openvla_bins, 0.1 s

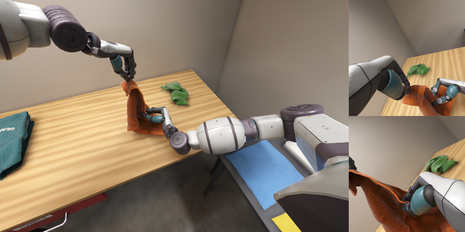R -148 -16 745, -94 -16 29, 31 -72 62, 0, tips 21 46 154, 31 63 155, 5 61 153. L -189 -163 596, 6 59 80, -52 71 -48, 0, tips 20 -50 153, 25 -70 154, 5 -54 151. Base. Head -20 49. Camera 1498, 0 -66 -75

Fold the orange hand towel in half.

127 127 126 130 125 125 1 128 128 128 128 128 128 128 128 128 126 128 127 128 127 127 0 128 128 128 128 128 128 128 128 128 128 128 128 128 128
